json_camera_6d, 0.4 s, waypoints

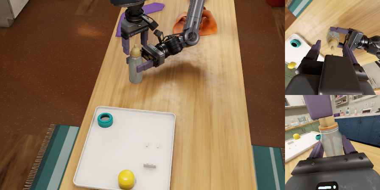R -33 -123 1358, -79 42 -44, -61 -55 56, 58. L -28 -185 1301, -1 72 70, 79 -43 44, 74. Camera 947, 0 -71 -70
{"right": {"position": [-0.033, -0.123, 1.358], "rotation": [0.006, -0.715, -0.699, -0.613, -0.555, 0.563], "gripper": 0.058}, "left": {"position": [-0.028, -0.185, 1.301], "rotation": [-0.615, -0.553, 0.562, 0.788, -0.427, 0.443], "gripper": 0.074}}

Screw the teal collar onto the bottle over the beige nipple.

{"right": {"position": [-0.033, -0.122, 1.357], "rotation": [0.006, -0.715, -0.699, -0.612, -0.556, 0.563], "gripper": 0.052}, "left": {"position": [-0.048, -0.177, 1.242], "rotation": [-0.727, -0.485, 0.486, 0.687, -0.505, 0.523], "gripper": 0.074}}
